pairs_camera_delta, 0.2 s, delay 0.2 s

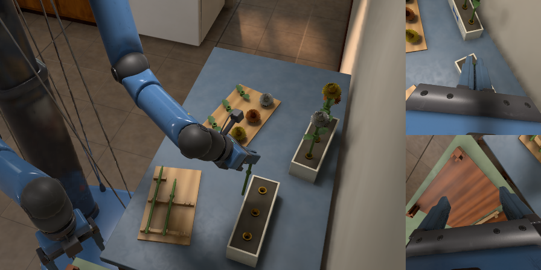R -275 268 885, 6 70 71, 80 -46 39, 94. L 129 57 1048, 66 19 73, 53 57 -63, 7. Base. Camera 1048, 0 -66 -75

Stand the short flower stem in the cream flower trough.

R: position x=+0 y=+0 z=+0 | L: position x=+27 y=-1 z=-8 rotation rx=+10.6 ry=+10.4 rz=-0.8 grip=-7 | base forward=+0 left=+0 turn_left=+0.0
